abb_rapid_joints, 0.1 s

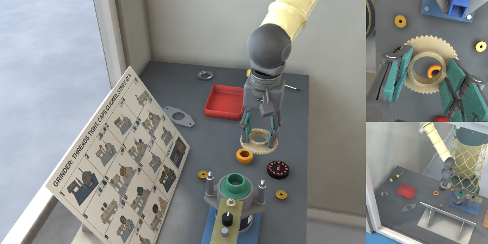R joints 120 26 43 100 -65 -57 -20, 763 -116 162, 0 0 -100, 96 -27 0, 49. Torso joints 731. Base. Camera 845 585 760, 11 -77 -63, -99 -10 -5
MoveAbsJ [119.8,26.4,43.4,99.7,-64.8,-56.6,-19.7], vmax, fine, tool0;
g_MoveTo 48.8;
Set_torso [731.3];
Set_base [0.0,0.0,0.0];

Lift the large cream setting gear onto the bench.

MoveAbsJ [119.7,29.6,40.5,102.5,-67.5,-54.8,-17.3], vmax, fine, tool0;
g_MoveTo 39.1;
Set_base [-0.1,0.0,0.0];
